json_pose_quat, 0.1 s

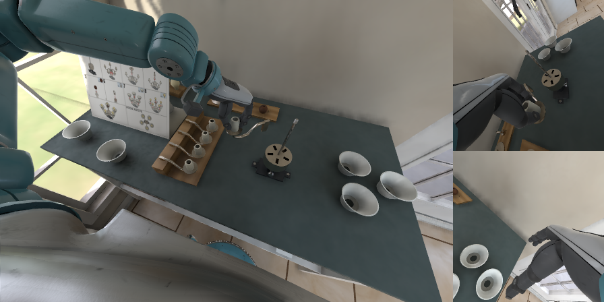R 539 -401 308, 0 0 -100, 100 0 0, 96, tips 15 -12 123, 21 106 124, 4 106 125. L 456 104 205, 3 0 -100, -65 76 -3, 17, tips 15 -28 124, 21 -61 126, 3 -60 126. Base. Head 20 56. Camera 171 25 505, 53 20 -83, 35 -94 0
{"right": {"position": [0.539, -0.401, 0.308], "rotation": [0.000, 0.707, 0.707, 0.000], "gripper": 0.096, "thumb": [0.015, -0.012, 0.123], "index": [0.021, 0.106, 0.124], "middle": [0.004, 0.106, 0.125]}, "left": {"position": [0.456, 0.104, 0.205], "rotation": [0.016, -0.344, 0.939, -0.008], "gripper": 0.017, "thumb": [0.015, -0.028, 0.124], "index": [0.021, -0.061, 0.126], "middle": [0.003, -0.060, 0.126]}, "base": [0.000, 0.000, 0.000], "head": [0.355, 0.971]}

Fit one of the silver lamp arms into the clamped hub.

{"left": {"position": [0.439, 0.091, 0.210], "rotation": [0.005, -0.208, 0.978, -0.005], "gripper": 0.002, "thumb": [0.016, -0.043, 0.120], "index": [0.020, -0.051, 0.122], "middle": [0.004, -0.055, 0.123]}}
